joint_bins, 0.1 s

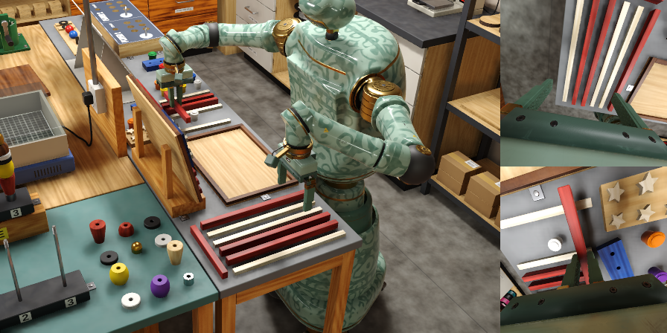R joints 76 60 -54 111 132 -135 6, 475 -319 68, 0 0 -100, 100 0 0, 15. L joints 102 72 -71 112 151 -139 95, 439 371 157, -2 -1 -100, 1 -100 1, 110. Torso joints 247. Base. Camera 1143 1408 1101, -40 -72 -57, -88 47 3

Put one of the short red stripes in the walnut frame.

134 116 121 128 129 127 141 0 128 128 128 128 128 128 128 255 128 128 128 128
